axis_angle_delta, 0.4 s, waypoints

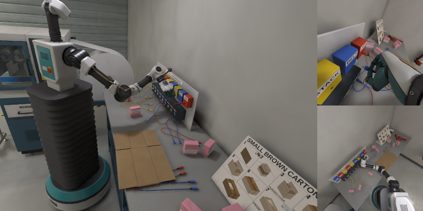R 391 -672 219, 22 -30 -93, -55 -82 13, 0, tips 18 37 105, 18 57 107, 7 43 64, -9 41 57, -20 38 54. Base. Camera -700 -1125 764, 79 40 -47, 50 -86 9

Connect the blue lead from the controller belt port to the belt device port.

position: 1.6 -0.7 -2.4; rotation: 0.73 -0.55 -0.41 22.2; thumb: 0.4 2.4 -1.8; index: 0.6 -2.5 -1.9; middle: 0.0 0.0 0.0; ring: 0.0 0.0 0.0; little: 0.1 0.0 0.0
base: 0.0 0.0 0.0
